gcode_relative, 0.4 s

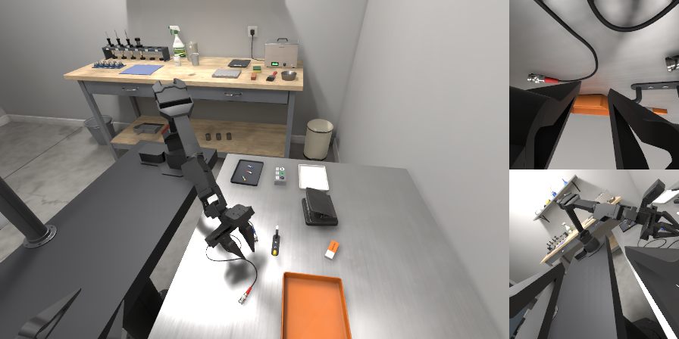R 298 -197 1085, -13 99 -9, 91 9 -40, 66. L 472 56 891, 61 -33 -72, 53 85 5, 30. Camera 576 -293 1478, -18 76 -63, 98 22 -1

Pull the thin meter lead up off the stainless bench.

T1 G91 G1 X-0.4 Y0.2 Z0.1
T2 G91 G1 X3.4 Y-6.1 Z-25.5 A-1.0 B-0.8 C-0.3 S30.0
